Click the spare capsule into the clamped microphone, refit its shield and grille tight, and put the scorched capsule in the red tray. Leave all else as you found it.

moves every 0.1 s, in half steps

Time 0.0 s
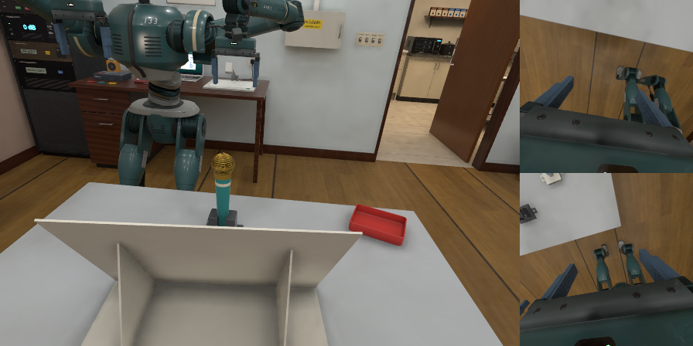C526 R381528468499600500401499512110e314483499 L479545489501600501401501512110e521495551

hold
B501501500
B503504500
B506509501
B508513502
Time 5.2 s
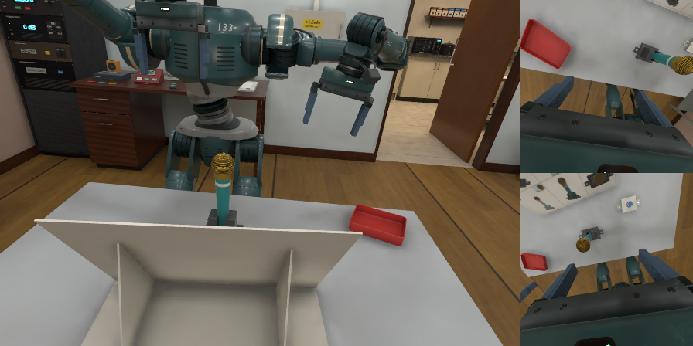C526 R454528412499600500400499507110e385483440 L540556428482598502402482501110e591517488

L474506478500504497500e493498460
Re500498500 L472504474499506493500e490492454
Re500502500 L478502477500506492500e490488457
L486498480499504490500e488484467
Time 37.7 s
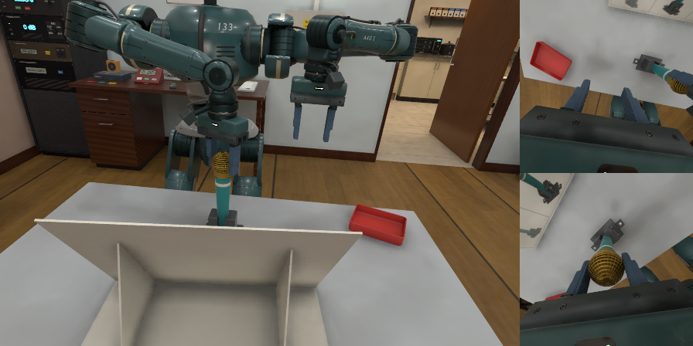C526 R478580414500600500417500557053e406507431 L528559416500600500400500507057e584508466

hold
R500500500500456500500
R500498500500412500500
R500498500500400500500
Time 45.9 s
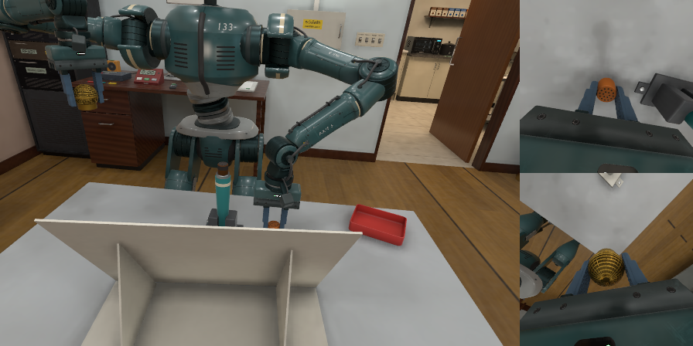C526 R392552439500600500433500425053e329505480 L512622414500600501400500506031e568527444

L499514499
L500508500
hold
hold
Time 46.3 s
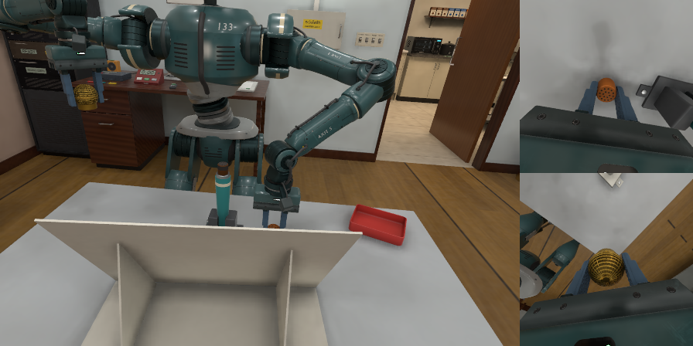C526 R392552439500600500433500425053e329505480 L512624414500600500400500506031e567528444

L501504501500500500515
hold
hold
hold
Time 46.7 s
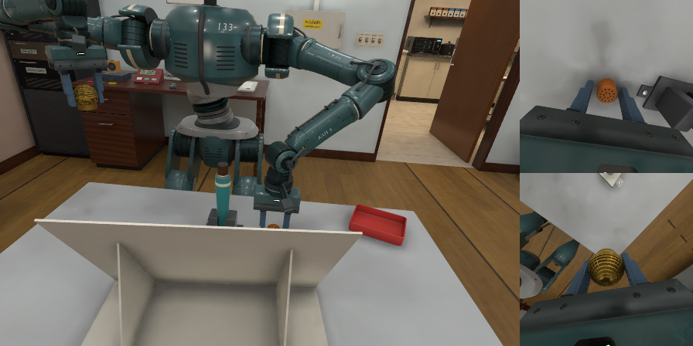C526 R392552439500600500433500425053e329505480 L512624414500600500400500506046e567528444

L500496500
L500488500
L500476500
L500458500
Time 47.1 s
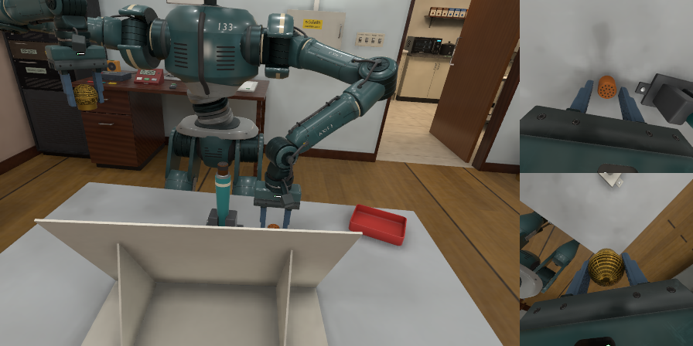C526 R392552439500600500433500425053e329505480 L512620414500600500400500506046e568527445

L499440499
L500422500
L500408500e521456516
L500398500e518454516
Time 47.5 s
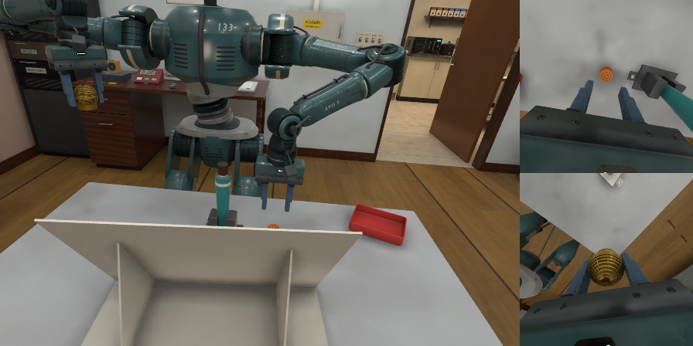C526 R392552439500600500433500425053e329505480 L512602414500600500400500506046e572520448

Re499498501 L499396501e515458516
L490400501e504460507
L476404501
L453410500500502500500
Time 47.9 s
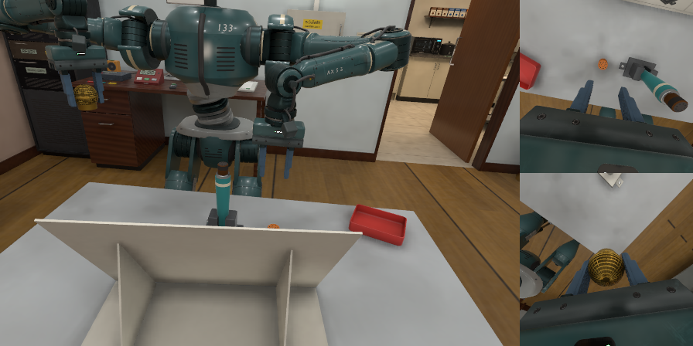C526 R392552439500600500433500425053e329505480 L508579414500600500400500506046e574511450

L435426501
L422450502
L412468500
L418486501e435480452
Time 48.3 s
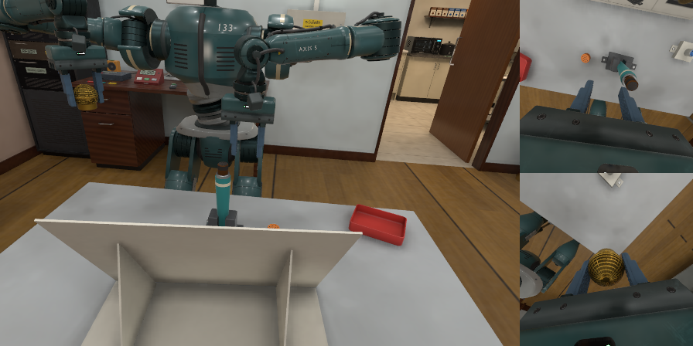C526 R392552439500600500433500425053e329505479 L490569414500600500400500507046e562505440

L429498501
L446508501
L460514502501500501500
L477516499
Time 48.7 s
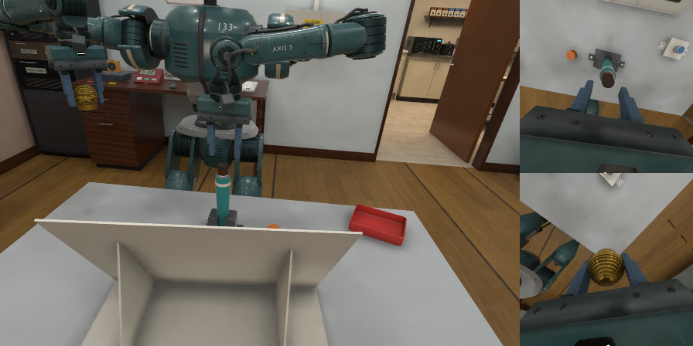C526 R392552439500600500433500425053e329505480 L479571414500600500400500507046e552504433

L492516500
hold
hold
hold
L501508499
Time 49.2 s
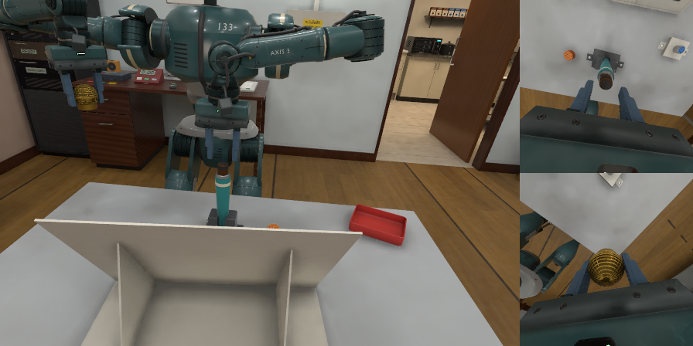C526 R392552439500600500433500425053e329505480 L479573414500600500400500507046e551505432

L501518499500500500491
L501526499
L500530500
L500526500
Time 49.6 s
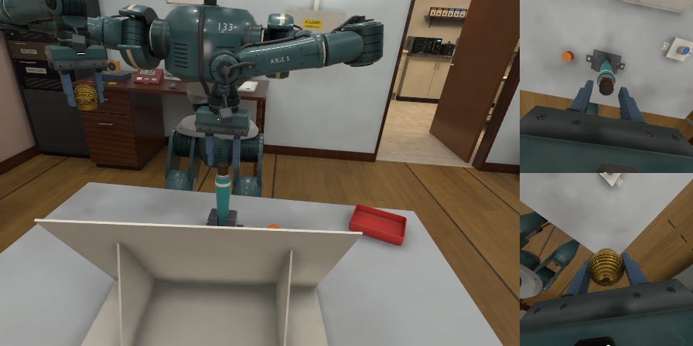C526 R392552439500600500433500425053e329505480 L479577414500600500400500507046e551508431

L500516500
L500508500
hold
hold
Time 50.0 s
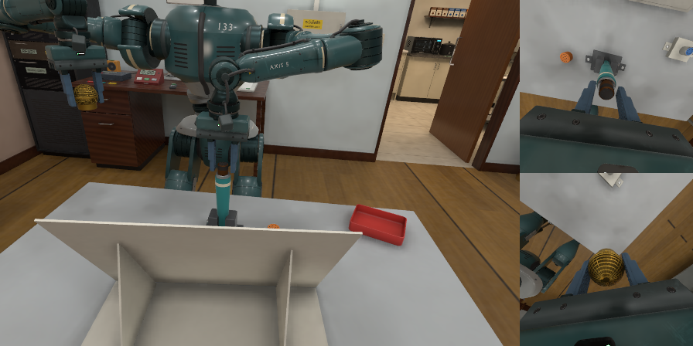C526 R392552439500600500433500425053e329505480 L479580414500600500400500507037e550509431

L500498500500500500463
hold
L500500500
hold
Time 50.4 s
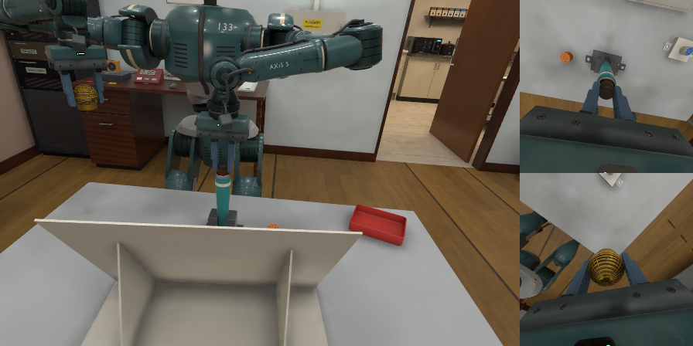C526 R392552439500600500433500425053e329505480 L479580414500600500400500507024e550509431

hold
hold
L500490500
L503478500
L513464502
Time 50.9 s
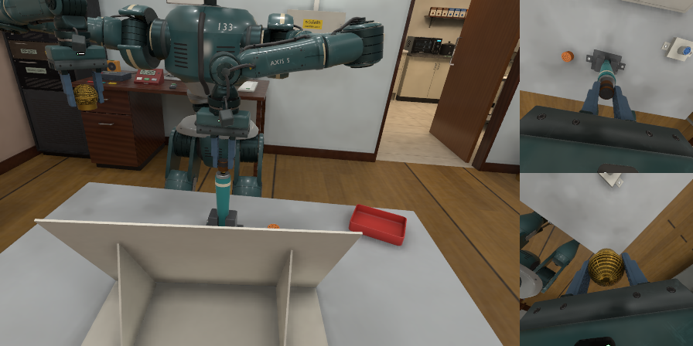C526 R392552439500600500433500425053e329505480 L479578414500600500400500507024e551508432

L528456504e526474519
L558470509e553482535
L589490512e575498553
L603504513e584510566
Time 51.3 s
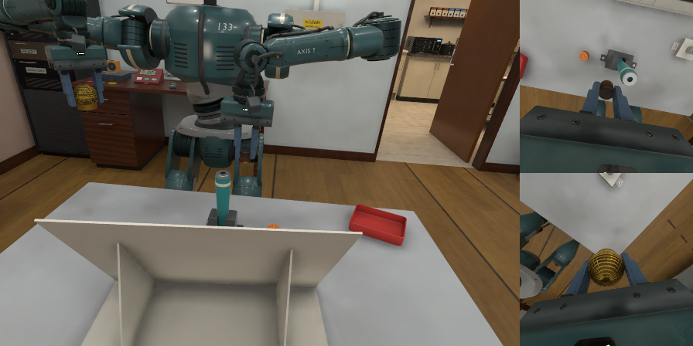C526 R392552439500600500433500425053e329505480 L495572416500600500400500507024e562505440

L607510514e581516574
L607516514499500499500e577522581
L606522513e564520582
L606530513
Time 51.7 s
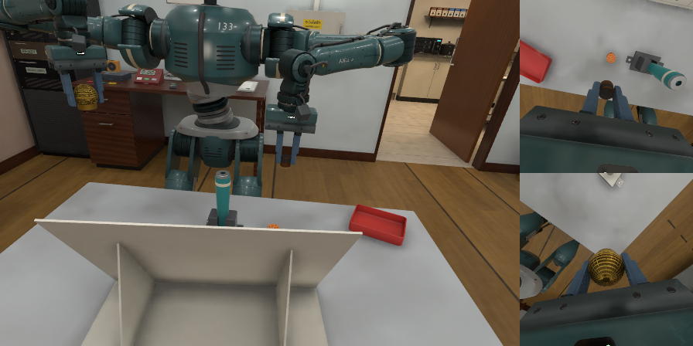C526 R392552439500600500433500425053e329504480 L518576420500600500400500507024e580509458

L603534513
L604540514
L601544514
L600546513
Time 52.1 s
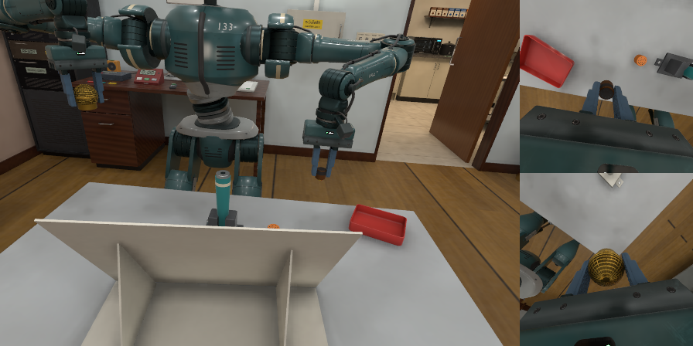C526 R392552439500600500433500425053e329505480 L541585423500600500400500507024e589515477

L600546513
L599546511
L599546511499498499500
L596544511
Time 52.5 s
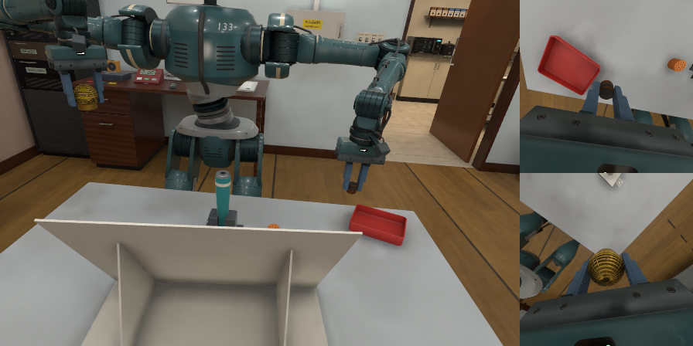C526 R392552439500600500433500425053e329505480 L563595426500600500400500506024e592518491

L594546513
L582544511
L566542509
L544542505
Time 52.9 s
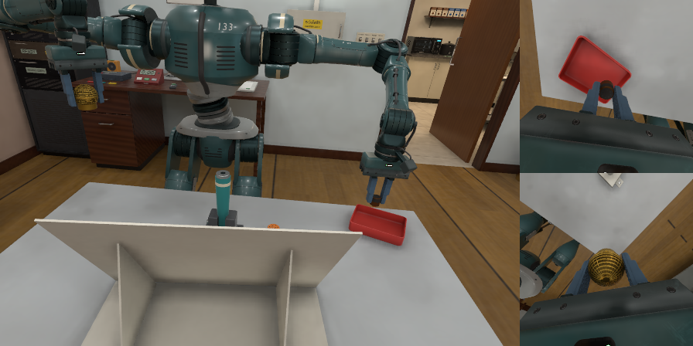C526 R392552439500600500433500425053e329504480 L579604428500600500400500506024e592519496

L525542504
L511534500
L503522500
hold
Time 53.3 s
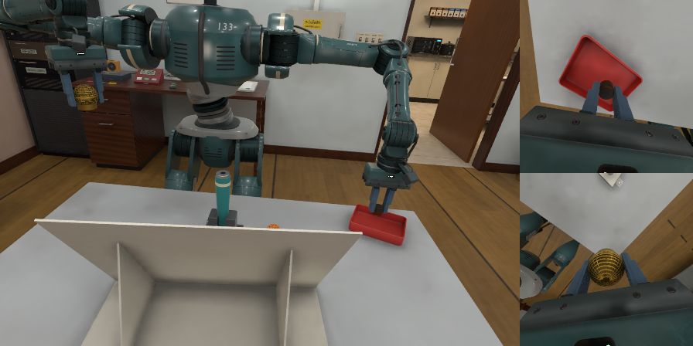C526 R392552439500600500433500425053e329504480 L582612429500600500400500507024e592519493

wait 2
L499500499
hold
L500508500
L500516500
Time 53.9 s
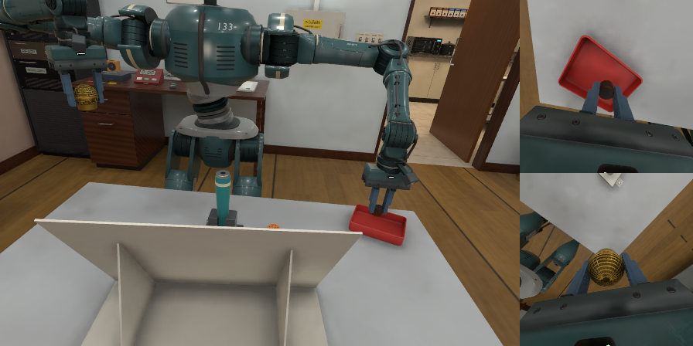C526 R392552439500600500433500425053e329504480 L582612429500600500400500506024e592519493

L500526500
L500532500
L500530500
L500526500
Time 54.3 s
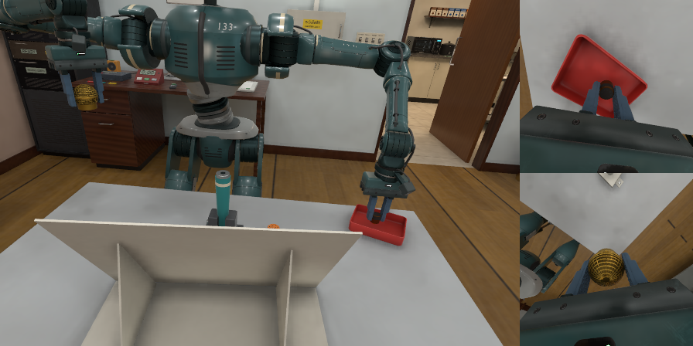C526 R392552439500600500433500425053e329504480 L582619429500600500400500507024e591520489

L501520501
L500512500
hold
hold
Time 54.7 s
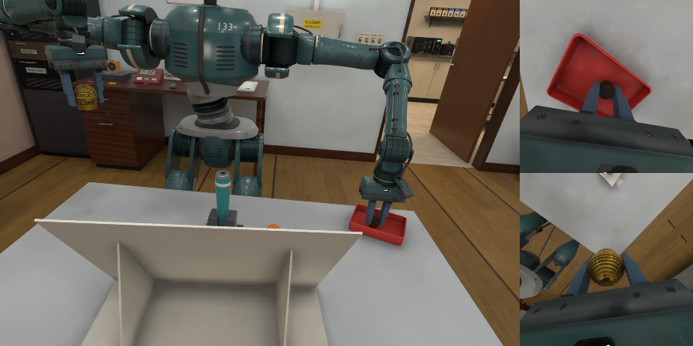C526 R392552439500600500433500425053e329504480 L582622429500600500400500507024e591520487

hold
L500502500500500500521
hold
hold
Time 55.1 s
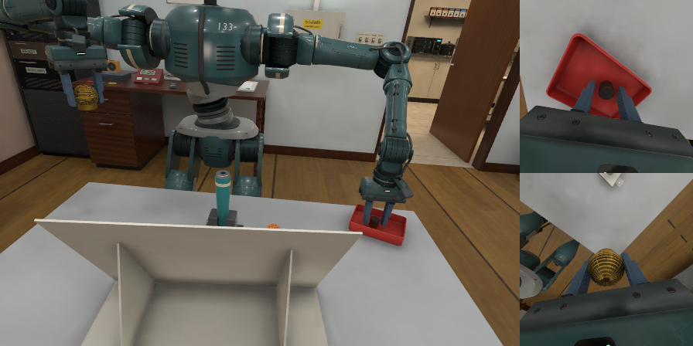C526 R392552439500600500433500425053e329505480 L582622429500600500400500507039e591520487

hold
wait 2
L500494500
L500484500
L500470500
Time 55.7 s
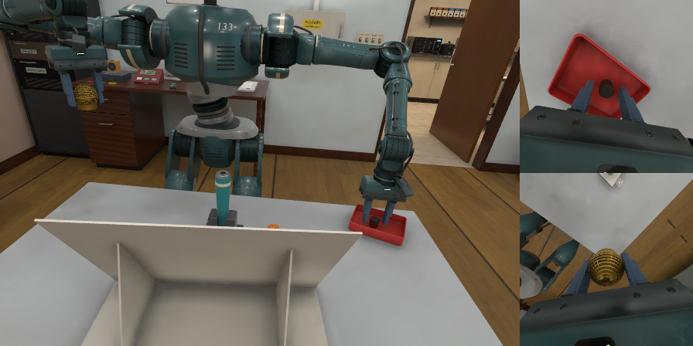C526 R392552439500600500433500425053e329504480 L582620429500600500400500506045e591520488

L500456500
L489442497500500500506
L469432493
L445434489
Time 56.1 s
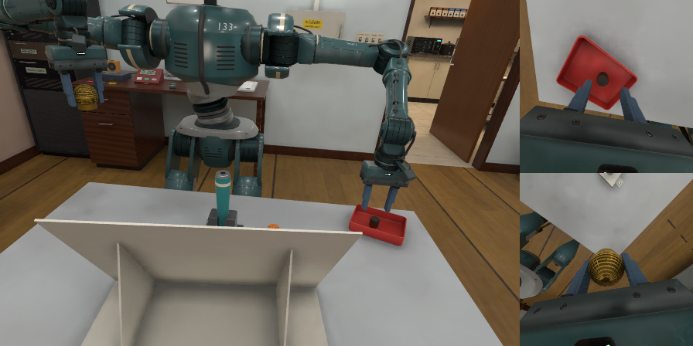C526 R392552439500600500433500425053e329504480 L579608428500600500400500506051e592519494

L423446485
L407452480
L404456480
L404456480
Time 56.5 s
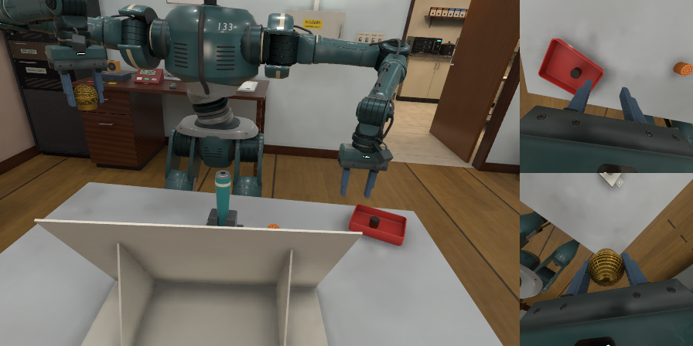C526 R392552439500600500433500425053e329504480 L560597424501600500400501506051e591518488

L403456479e490492440
Re501496501 L403456479e483486433
L406456482
L404456480
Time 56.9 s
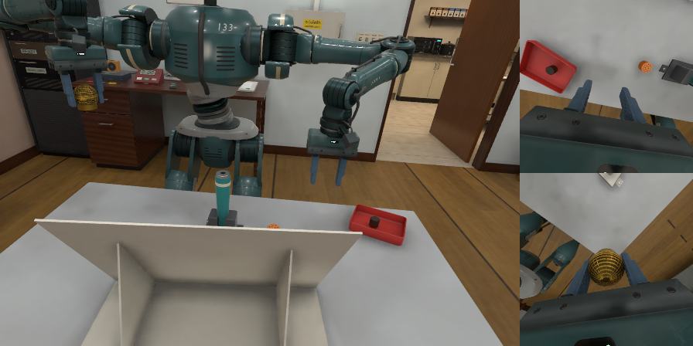C526 R392552439500600500433500425053e329504480 L541588420501600500400501506051e588516474

L404460480
L402464480501502501500
L399468480
L399474477e443478419
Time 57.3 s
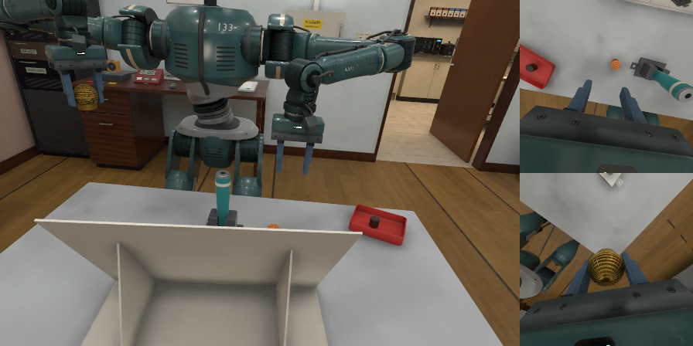C526 R392552439500600500433500425053e329504480 L517578415501600500400501507051e578512456

Re499508499 L399478477e433478420
L397486479e428482427
L396492480
L394494479
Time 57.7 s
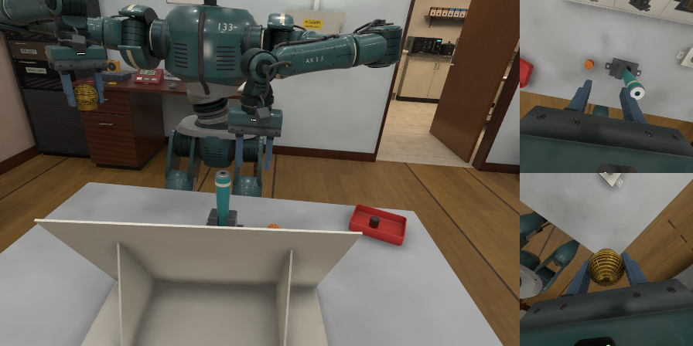C526 R392552439500600500433500425053e329505479 L494575409501600500400501507051e562508439

L396498477
L396500477
L396502477
L396508477e401502465
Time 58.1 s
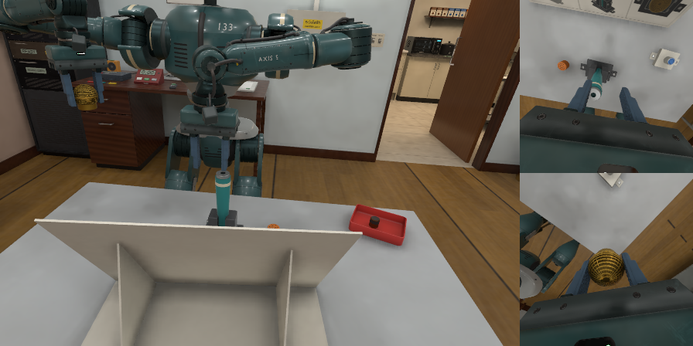C526 R392552439500600500433500425053e329505479 L470575404501600500400501507051e541509427

L397516479e400504473
L400526479500500503500
L404540478
L411554479500500500500
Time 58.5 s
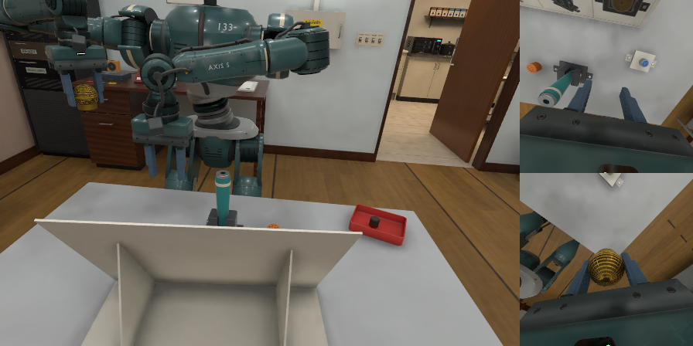C526 R392552439500600500433500425053e329505479 L450579400500600500400500507051e518513422

L418566481
L426574482
L435580484
L445576486e427544522
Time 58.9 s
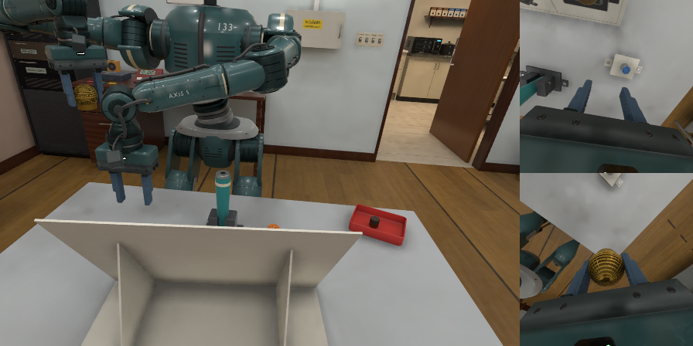C526 R392552439500600500433500425053e329505479 L431596396501600501400501507051e498524424

L452568487
L461558488
L471548489
L480536491
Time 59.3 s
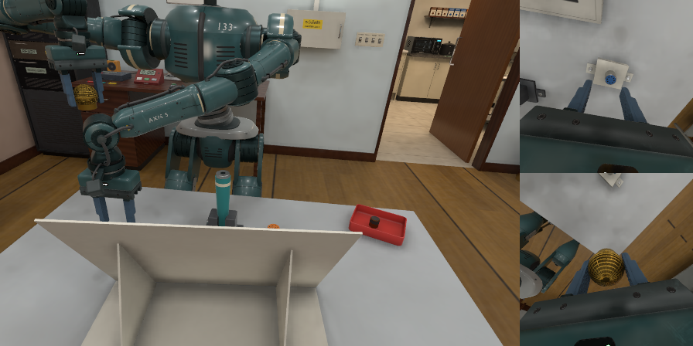C526 R392552439500600500433500425053e329505479 L422607394501600501400501507051e483533431

L486524494
L493514496
hold
L500502500
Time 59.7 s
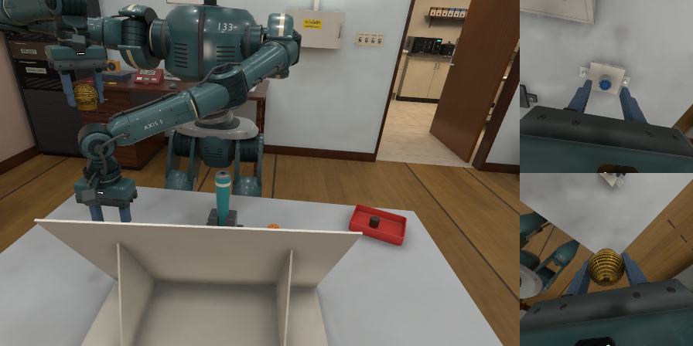C526 R392552439500600500433500425053e329505479 L419612393500600500400500507051e479536433

hold
hold
L501508499
L503518500500500500486
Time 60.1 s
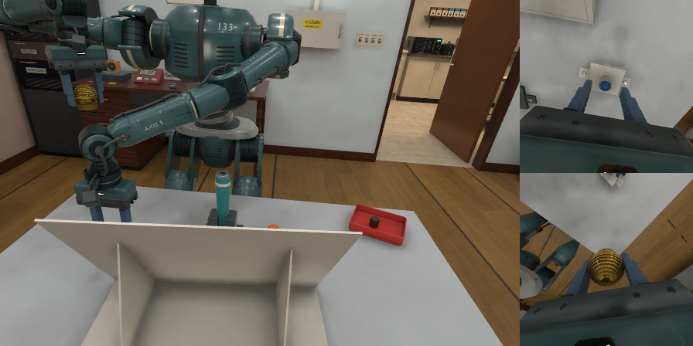C526 R392552439500600500433500425053e329505479 L419613393500600500400500507051e479536434

L503528500
L503532500
L500526500
L500516500
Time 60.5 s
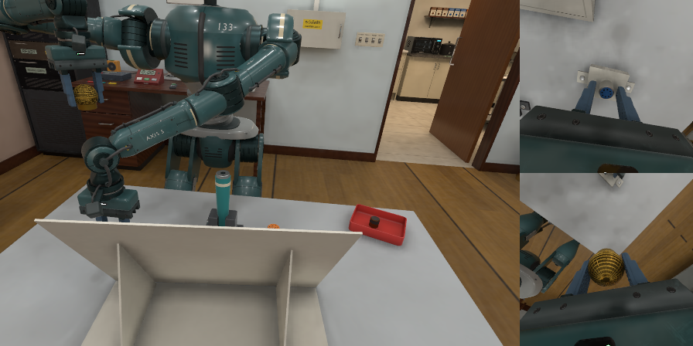C526 R392552439500600500433500425053e329505479 L420619393500600500400500507037e476540436

L500508500
hold
hold
L500500500500498500464
hold
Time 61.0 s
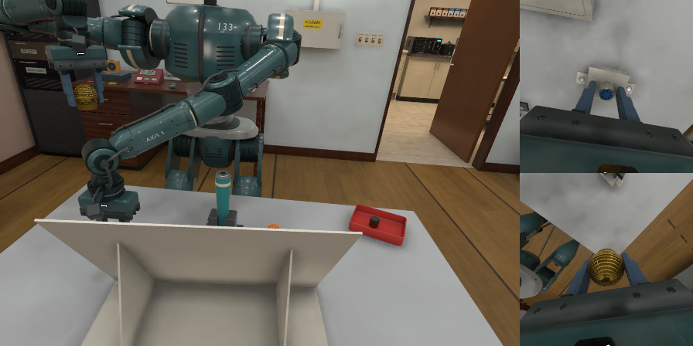C526 R392552439500600500433500425053e329505479 L420620393500600500400500507037e476540437

hold
hold
hold
hold
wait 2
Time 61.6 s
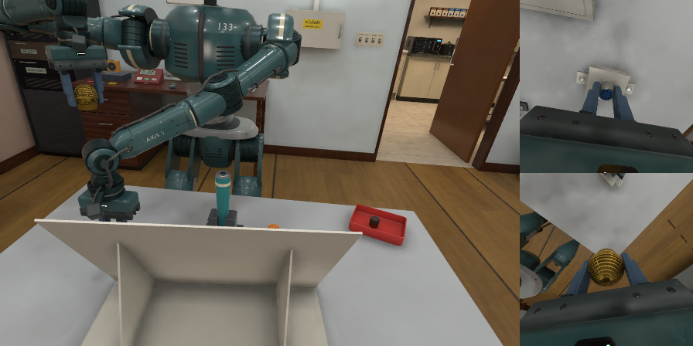C526 R392552439500600500433500425053e329505479 L420620393500600500400500506024e476540437

L500488500
L500476500
L503460500
L508444503e536460468
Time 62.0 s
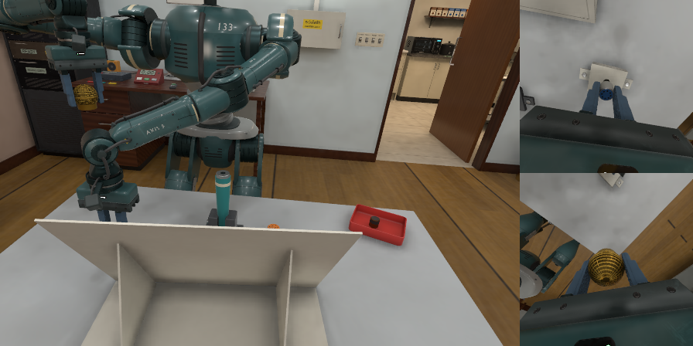C526 R392552439500600500433500425053e329505479 L420615393500600500400500506024e479537434

L524426508e559446458
L539416515e578440457
L550414518501502501500e586442463
L560412523e591440471
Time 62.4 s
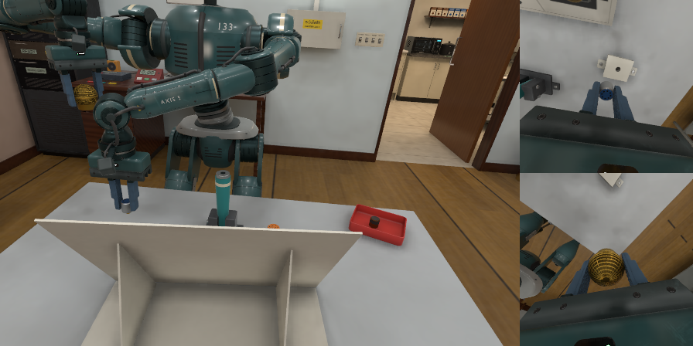C526 R392552439500600500433500425053e329505479 L429595397500600499400500507024e495525425

L567414524e587440478
L570420525
L577428526
L585436529
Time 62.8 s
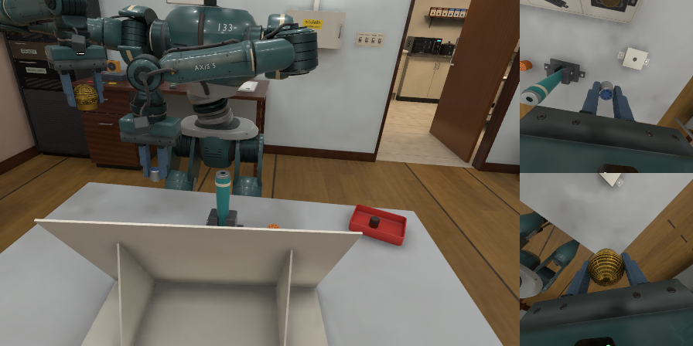C526 R392552439500600500433500425053e329505479 L446578402500600499400500507024e515513422

L591452532
L594464532e597470518
L593478531501500499500
L587488528
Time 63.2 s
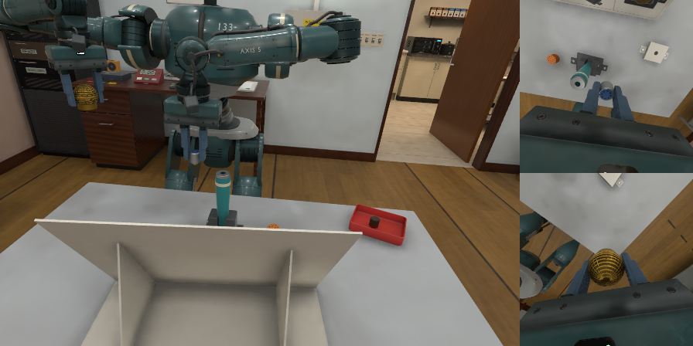C526 R392552439500600500433500425053e329505479 L466571410500600499400500507024e537506426

L576498525
L563506520
L543520514
L522530509
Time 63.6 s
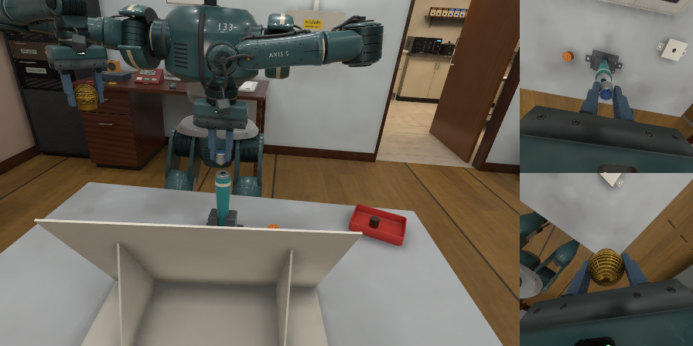C526 R392552439500600500433500425053e329505479 L478574414500600500400500507024e550508431

L510526505
L503518500
L500510500
hold
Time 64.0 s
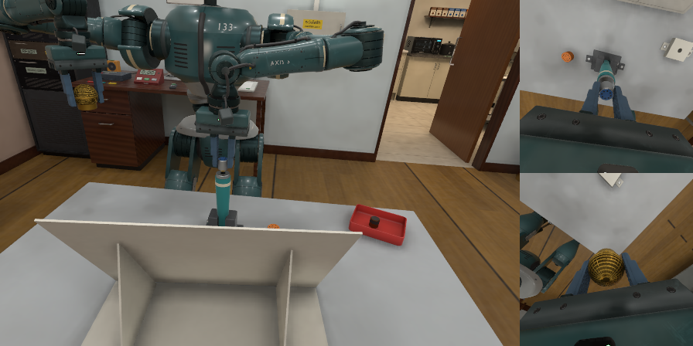C526 R392552439500600500433500425053e329505479 L479577414500600500400500507024e551510431

hold
L501502499
L501506499
L500510500
L500512500
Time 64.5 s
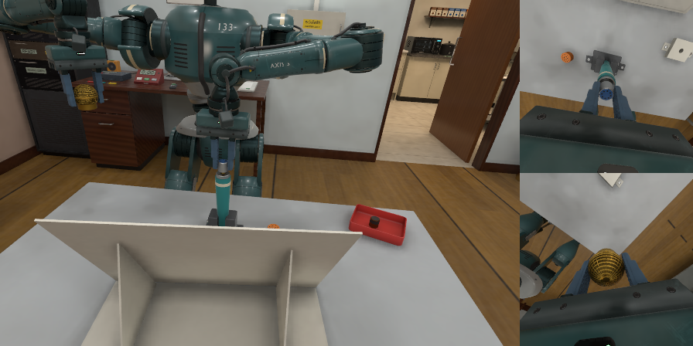C526 R392552439500600500433500425053e329505479 L479579414500600500400500507024e551511431

L500512500
L500508500
L500504500
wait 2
L500508500
